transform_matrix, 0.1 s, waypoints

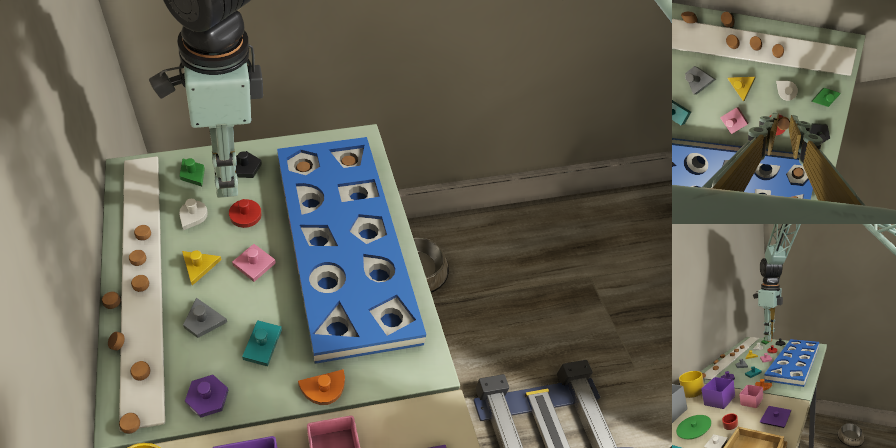R 681 -597 864, 7 -1 -100, 0 -100 1, 23. Camera 639 133 1644, -11 -61 -79, -98 19 0
matrix: 0.998 -0.004 0.069 0.681 -0.004 -1.000 -0.011 -0.597 0.069 0.011 -0.998 0.864; gripper: 0.023

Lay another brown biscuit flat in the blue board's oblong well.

matrix: 0.998 -0.006 0.064 0.602 -0.006 -1.000 0.000 -0.587 0.064 -0.001 -0.998 0.867; gripper: 0.022
